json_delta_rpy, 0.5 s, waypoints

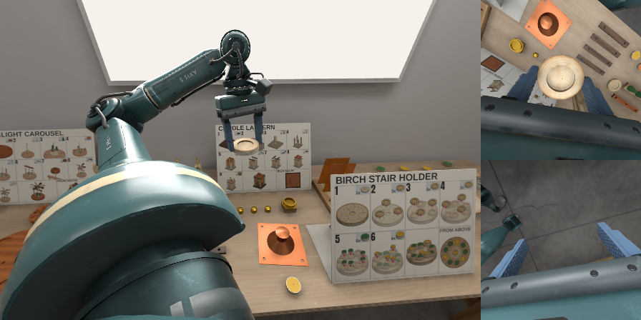R 423 -201 275, 20 -1 -98, 88 -43 18, 110. L 293 433 342, 4 -18 -98, -99 10 -6, 69. Base. Head 60 33. Camera 73 78 555, 42 73 -54, 87 -50 0

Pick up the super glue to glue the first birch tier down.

{"right": {"position": {"x": 0.7, "y": -0.4, "z": -0.6}, "rotation": {"roll": 0.0, "pitch": 0.1, "yaw": 0.0}}, "left": {"position": {"x": 0.7, "y": -0.4, "z": -0.1}, "rotation": {"roll": 0.0, "pitch": 0.1, "yaw": 0.0}, "grip": 0.50}, "base": {"forward": 55.5, "left": -56.8, "turn_left": 6.5}, "head": {"pan": -0.2, "tilt": 0.0}}
